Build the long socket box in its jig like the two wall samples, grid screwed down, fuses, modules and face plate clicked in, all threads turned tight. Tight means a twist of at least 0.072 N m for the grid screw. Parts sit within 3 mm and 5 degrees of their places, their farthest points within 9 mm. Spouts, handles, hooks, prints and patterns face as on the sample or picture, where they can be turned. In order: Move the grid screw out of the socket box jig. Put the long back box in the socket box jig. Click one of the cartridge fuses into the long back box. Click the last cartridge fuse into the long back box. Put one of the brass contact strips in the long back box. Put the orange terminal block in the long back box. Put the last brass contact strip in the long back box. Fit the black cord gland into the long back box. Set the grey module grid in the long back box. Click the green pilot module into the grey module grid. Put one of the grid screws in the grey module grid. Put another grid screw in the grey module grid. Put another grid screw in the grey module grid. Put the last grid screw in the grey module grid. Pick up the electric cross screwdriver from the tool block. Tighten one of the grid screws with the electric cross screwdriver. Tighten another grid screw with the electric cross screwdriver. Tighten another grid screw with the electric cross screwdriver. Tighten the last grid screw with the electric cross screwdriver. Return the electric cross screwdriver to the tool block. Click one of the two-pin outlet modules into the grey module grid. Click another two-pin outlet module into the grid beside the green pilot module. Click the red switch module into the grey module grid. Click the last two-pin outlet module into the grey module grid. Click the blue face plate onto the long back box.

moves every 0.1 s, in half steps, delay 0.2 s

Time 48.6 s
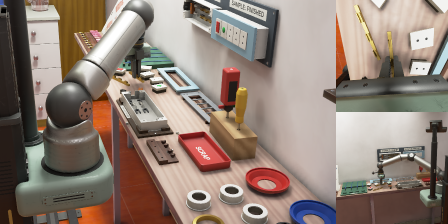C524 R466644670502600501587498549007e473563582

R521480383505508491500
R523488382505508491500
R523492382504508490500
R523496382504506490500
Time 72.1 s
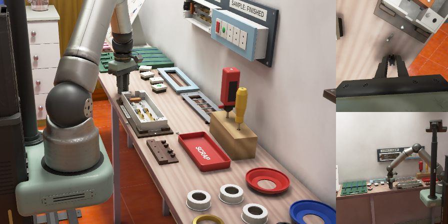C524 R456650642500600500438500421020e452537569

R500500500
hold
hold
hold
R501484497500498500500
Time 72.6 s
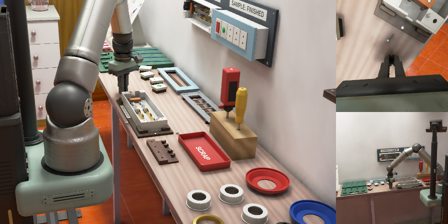C524 R456650642500600500438500421011e452537569

R504468494500492500500
R509460481500472500500
R517460467500452500500
R524464458500440500500
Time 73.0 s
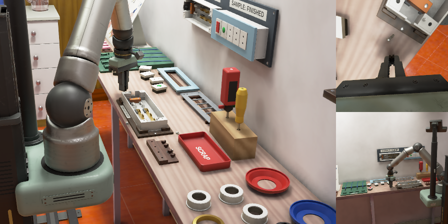C524 R456646641500600500441500420011e452535567

R525474455500436500500
R525482455498434501500
R523486456498434501500
R523492460500440500500
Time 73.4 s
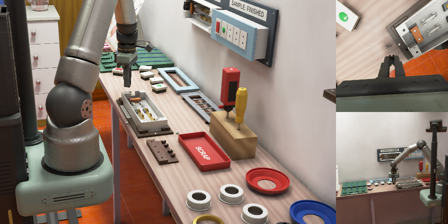C524 R461638631500600500486500401011e456528558

R519494466500450500500
R512500478498468501500
R506506489500484500500
hold
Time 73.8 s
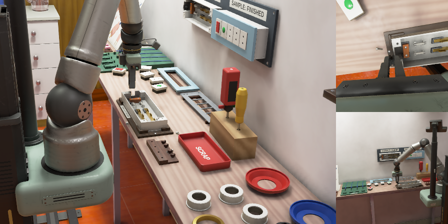C524 R466636623500600500528500404011e460525550

R500502500500498500500
R500500500
hold
hold
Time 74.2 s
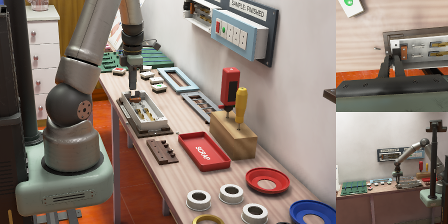C524 R466637622500600500532500405011e461525549

R503504501
R503508501
R502510499
R500510500
R500512500
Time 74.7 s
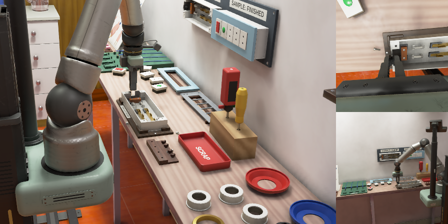C524 R467638622500600500532500405011e461525550

R500512500
R500512500
R500514500e511506506
R500516500
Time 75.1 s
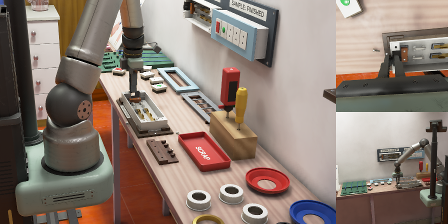C524 R467640622500600500532500405011e462526551

R500516500
R500516500
hold
R500504500
